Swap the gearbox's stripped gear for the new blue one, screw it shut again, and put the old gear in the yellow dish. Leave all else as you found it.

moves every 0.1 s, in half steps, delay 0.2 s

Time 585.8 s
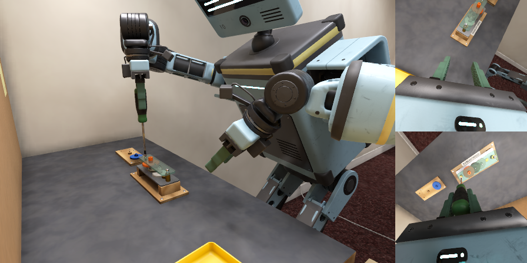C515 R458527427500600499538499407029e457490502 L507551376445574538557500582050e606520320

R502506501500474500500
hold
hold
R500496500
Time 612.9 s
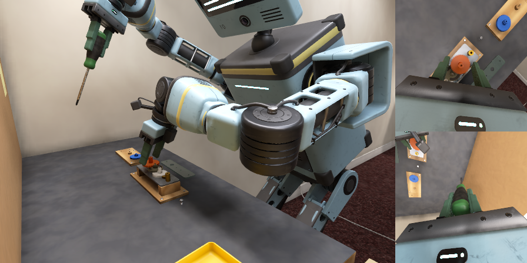C515 R432489419469591471464461415029e464473502 L461564418462591518542500591052e528529348

L500500500500500500460
L500500500500500500465
hold
hold
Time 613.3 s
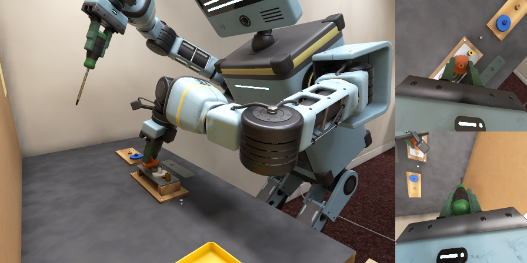C515 R432489419469591471464461415029e464473502 L461564418462591518542500591021e528529348

hold
hold
L500480500
L504462498
L519464493
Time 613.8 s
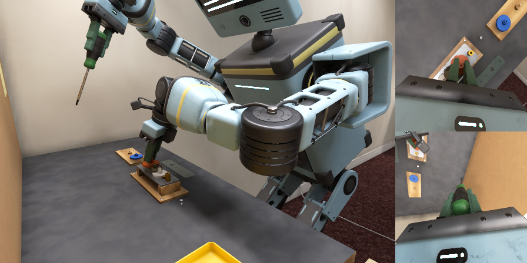C515 R432489419469591471464461415029e464473502 L461564419462591518542500591012e528529348

L540476490
L566488484
L588500479
L600508475e556502451
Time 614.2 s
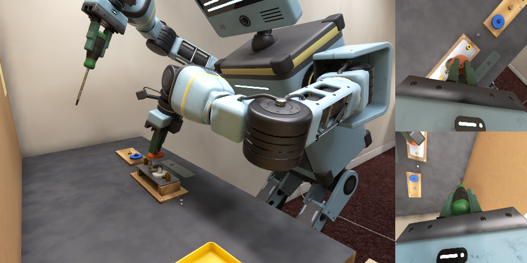C515 R431489419469591471464461415029e464473502 L470557416461590518542500591012e532526343

L600512475
L590528480
L573546484
L543560490
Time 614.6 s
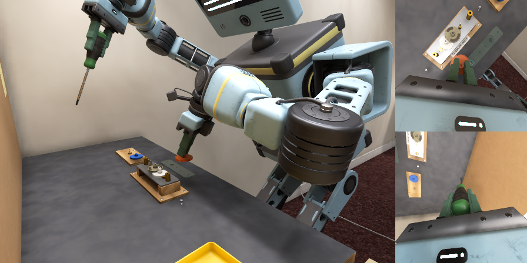C515 R432489419469591471464461415029e464473502 L491560411461590518542500591012e545528333

L517566497
L504556501
L500536500
L500526500
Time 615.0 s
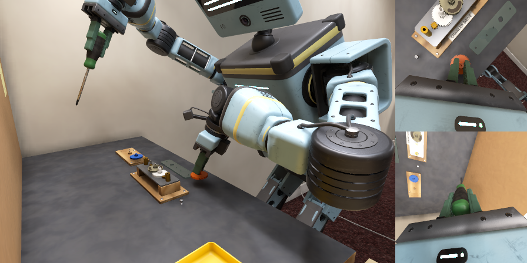C515 R432489419469591471464461415029e464473502 L496572410462591518543500590012e550534331

L500520500
L500512500
L500504500
hold
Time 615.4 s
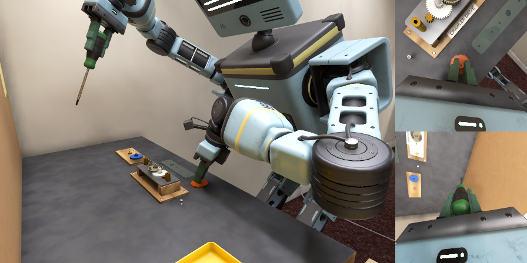C515 R432489419469591471464461415029e464473502 L496577410461591518543500591012e552538332

hold
L500500500500500500500
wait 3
L500500500500500500514
hold
hold
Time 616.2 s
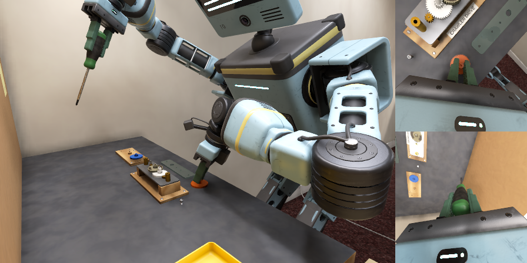C515 R432489419469591471464461415029e464473502 L496577410461591518542500591019e552538332

hold
L500492500
L500470500
L493446500
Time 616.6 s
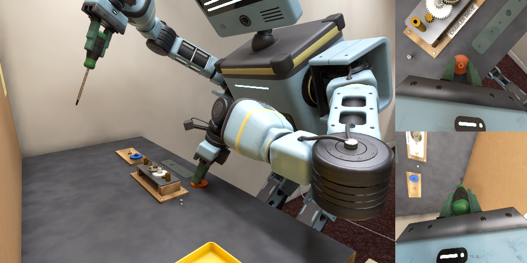C515 R432489419469591471464461415029e464473502 L496577410461591518542500591026e552538332

L474428502
L452430504
L423452507
L404472508e446476534
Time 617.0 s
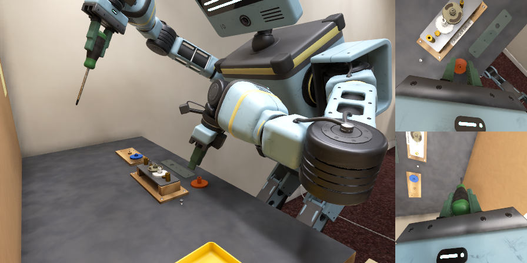C515 R432489419469591471464461415029e464473502 L492564410461590518542500591026e548532332

L401484509
L413496507
L437516504500500500500
L463530502
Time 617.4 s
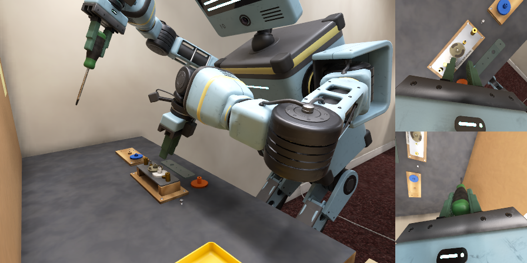C515 R431489419469591471464461415029e464472502 L472559412462591518543500590026e537527339

L484536502
L497530501
L500518500
hold
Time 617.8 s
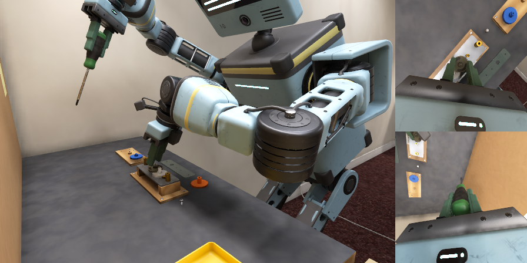C515 R432489419469591471464461415029e464472502 L465565413462591518543500590026e533530343

hold
hold
L501500498500500500474
hold
hold
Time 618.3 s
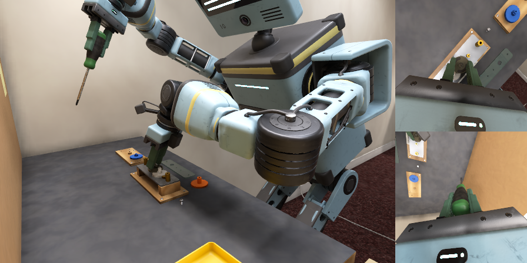C515 R432489419469591471464461415029e464472502 L465566412462591518543500590025e534531343

L500500500
hold
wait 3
L500480500
L501460498
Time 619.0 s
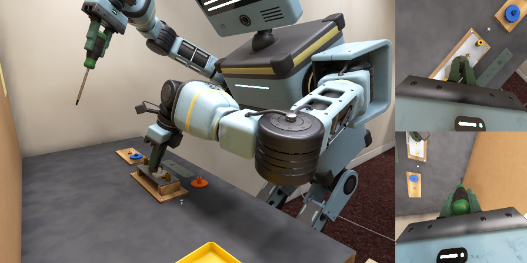C515 R432489419469591471464461415029e464472502 L465566412462591518543500590010e534531343

L504454491
L508460477
L520478448
L530494422
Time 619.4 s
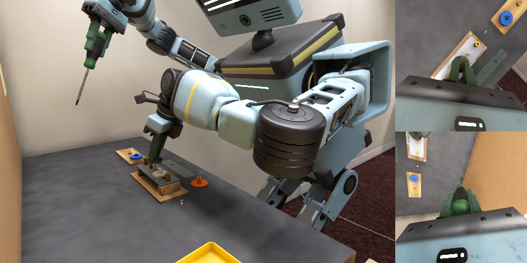C515 R431489419469591471464461415029e464472502 L466557410462591518542500591010e534526341

L537504407
L540504404e585496444
L541506402e589492449
L539504401
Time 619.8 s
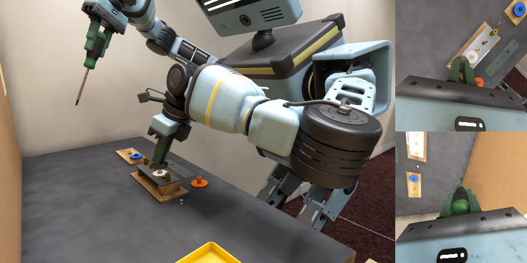C515 R432489419469591471464461415029e464472502 L473557393462591518543500590010e545527333

L540504399
L539504401
L539504401
L539504401
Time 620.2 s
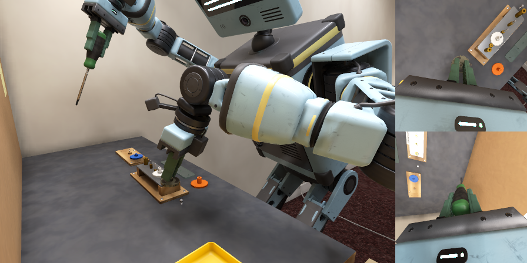C515 R432489419469591471464461415029e464473502 L483558368462591518543500590010e570525322

L539504398
L539504401
L538504403
L538506403e559482498
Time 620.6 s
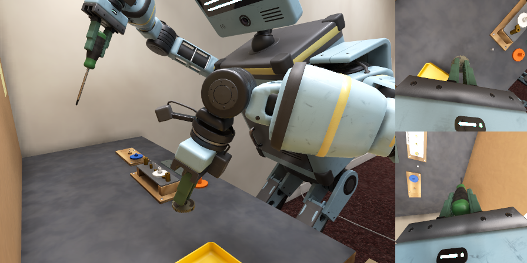C515 R432489419469591471464461415029e464473502 L492559346462591518543500590010e587523319

L536512406
L532520416
L521530447
L510532478
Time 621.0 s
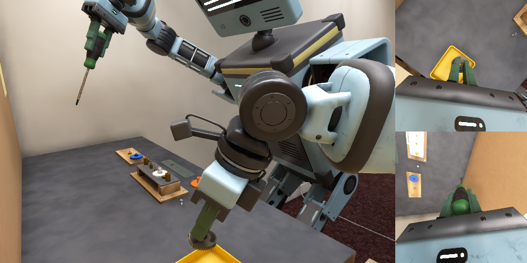C515 R432489419469591471464461415029e464473502 L500562326462591518543500590010e598520319

L502522494
L501508498
L500502500
hold
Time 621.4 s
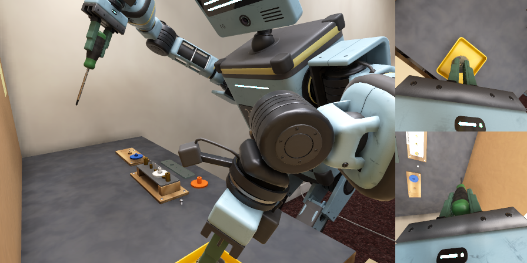C515 R431489419469591471464461415029e464473502 L501566322462591518543500590010e599521319

hold
L500520500
L503538499
L503538499
L501530498
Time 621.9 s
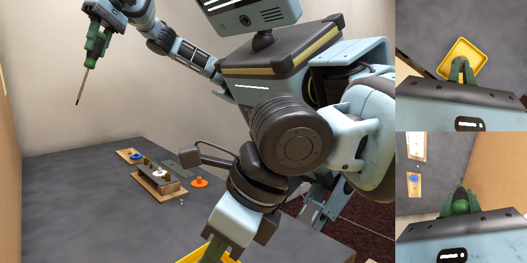C515 R432489419469591471464461415029e464473502 L501568322462591518543500591010e599521319

L500524500
L500520500
hold
hold
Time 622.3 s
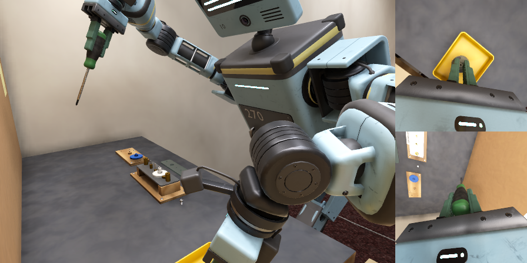C515 R432489419469591471464461415029e464473502 L501576322462591518543500591010e600523319

L500502500
hold
L500502500500500500516
hold
hold
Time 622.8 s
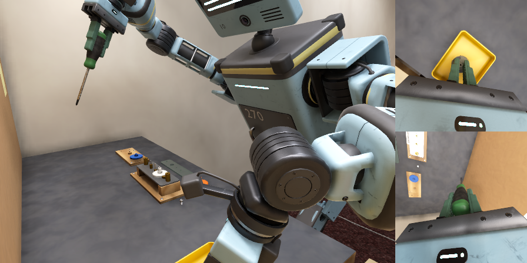C515 R432489419469591471464461415029e464473502 L502577322462591518543500591011e600523319

hold
L500494500
L500474500
L503450499
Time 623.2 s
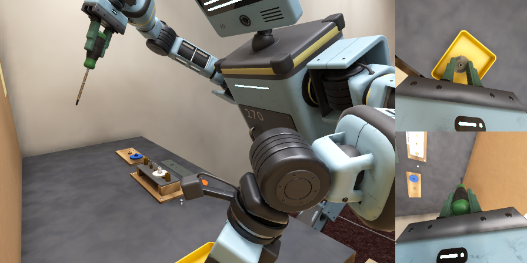C515 R432489419469591471464461415029e464473502 L502577322462591518543500591026e600524319

L502426501
L496410509
L483422537
L471444565e462490496
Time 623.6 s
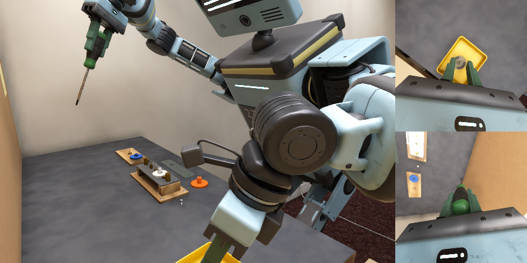C515 R432489419469591471464461415029e464473502 L502564322462591518542500591026e600521319

L461472584e449496497
L458492592
L458502597
L456502598
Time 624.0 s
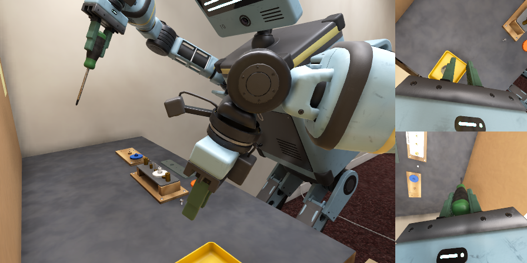C515 R431489419469591471464461415029e464473502 L494553340462591518542500591026e589520319

L458502597
L457500594
L457500594e417504520
L458502597e417502524
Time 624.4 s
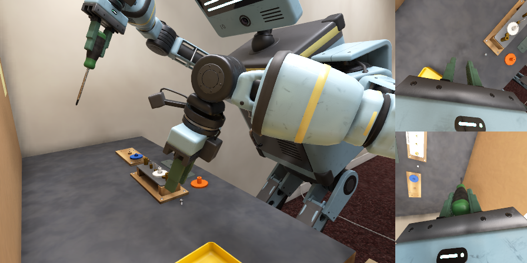C515 R432489419469591471464461415029e464473502 L484554362462591518542500591026e573523321

L458502597e415504530
L458502597e412504538
L456500596
L456500596
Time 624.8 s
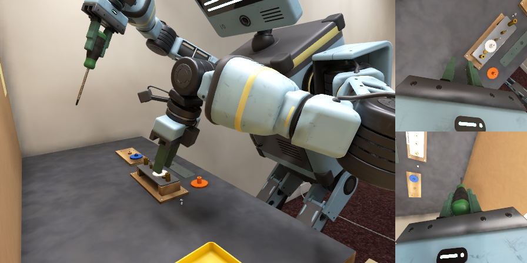C515 R432489419469591471464461415029e464473502 L475554381462591518543500591026e559524325

L456500596
L457500594
L458500597
L458500597
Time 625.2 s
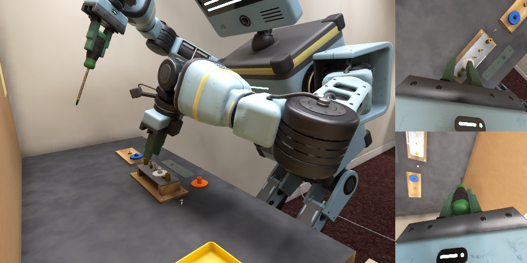C515 R432489419469591471464461415029e464473502 L466554402462591518543500590026e540524336

L456502596
L456500596
L459500595
L458500597
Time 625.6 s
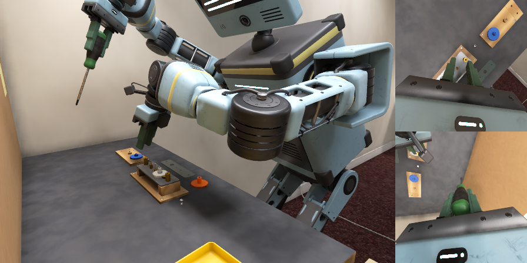C515 R431489419469591471464461415029e464473502 L455555426462591518543500591026e521523357

L456500596
L456504596
L461516584
L470530567
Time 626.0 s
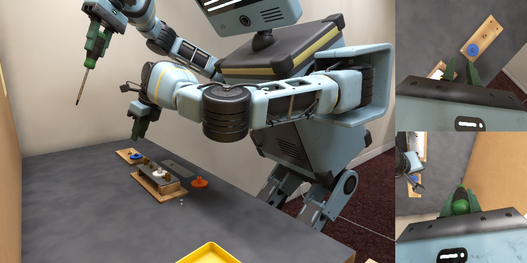C515 R431489419469591471464461415029e464473502 L445555448462591518543500590026e511521377

L483538537
L494536513
L499524502
hold
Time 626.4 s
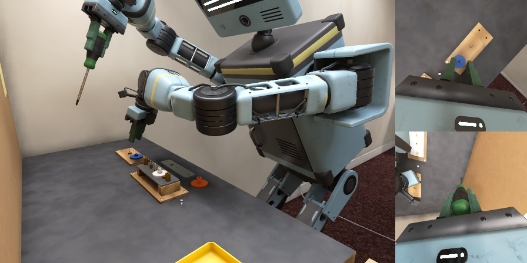C515 R432489419469591471464461415029e464473502 L441562457462591518543500590026e509524387

hold
hold
L497522498
L492542497
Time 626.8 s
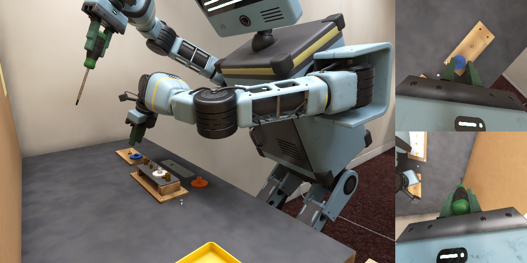C515 R432489419469591471464461415029e464473502 L441564457462591518543500590026e509524387

L494546498
L499540502
L502524501
hold
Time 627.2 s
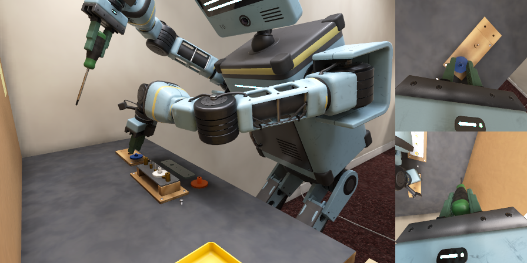C515 R431489419469591471464461415029e464473502 L440573457462591518543500590026e510529388

hold
hold
L500500500500500500474
hold
hold
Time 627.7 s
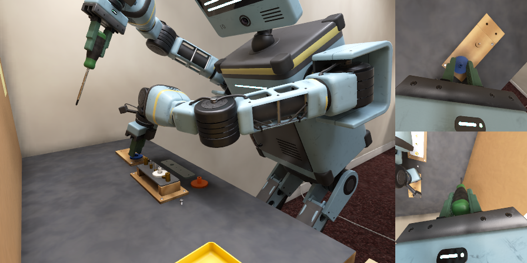C515 R432489419469591471464461415029e464473502 L440574457462591518543500590026e510530388

hold
L500496500
L500482500
L498464499
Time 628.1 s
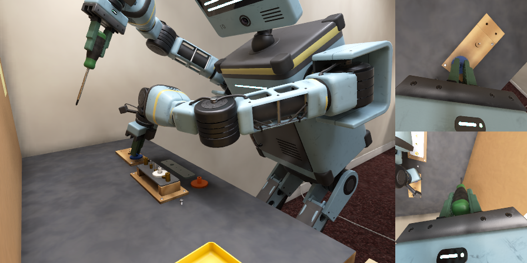C515 R431489419469591471464461415029e464473502 L440573457462591518543500590010e510529388

L500450500
L504444498
L514444476
L527452448
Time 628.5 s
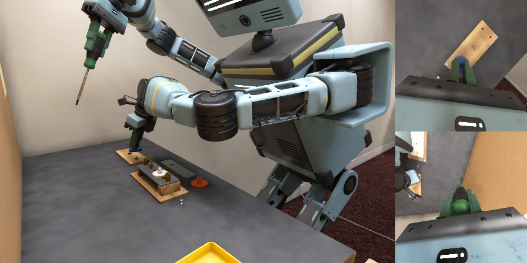C515 R431489419469591471464461415029e464473502 L440563457462591518543500590010e509524387

L540470428
L548490417
L550500413
L550502413e544504412
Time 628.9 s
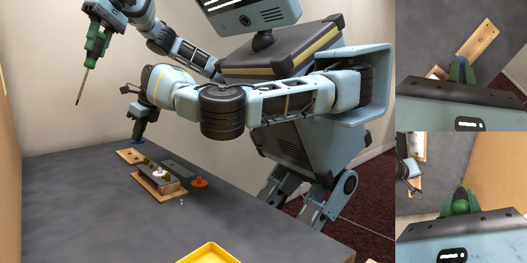C515 R432489419469591471464461415029e464473502 L447556445461590518543500590010e511522376

L550502413
L550502413
L547504421
L541506431
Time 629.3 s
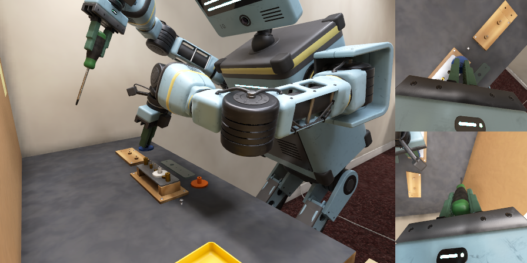C515 R432489419469591471464461415029e464472502 L459556423461590518543500590010e524524352

L527516456
L513522477
L506516492
hold
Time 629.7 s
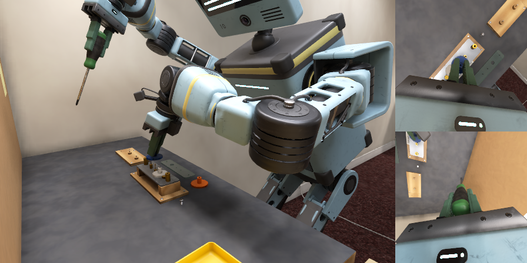C515 R432489419469591471464461415029e464472502 L465559413462591518543500590010e533526343

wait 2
L497502501
L497504501
L499508502
L500508500
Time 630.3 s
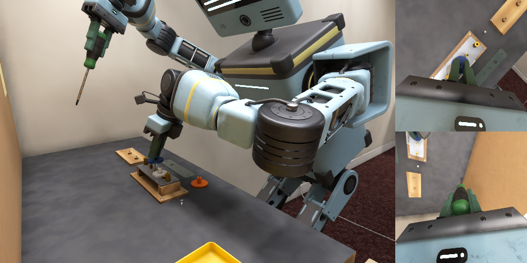C515 R432489419469591471464461415029e464472502 L465560412462591518543500590010e533527343

L500508500
L500510500
L500510500
L501512498
